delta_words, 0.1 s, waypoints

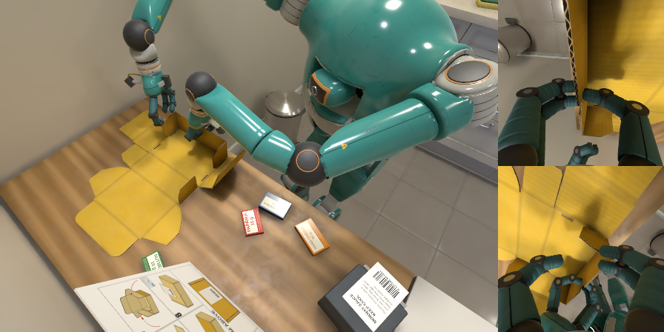R -248 564 602, 8 98 -19, 10 18 98, 47, tips 0 -32 129, 12 32 130, -12 31 130. L -141 609 585, -14 94 30, -67 13 -73, 0, tips 0 10 128, 12 -6 130, -12 -5 130. Base. Camera 655, 1 80 60, 100 -1 0

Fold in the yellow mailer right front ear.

R left 28 down 4 near 13 tipnear 3 ccw 12 tipleft 1 close 1t500500500i500500500m500499501 L right 1 down 7 away 2 cw 1 open 1t500486492i500515490m500514491 B500500500
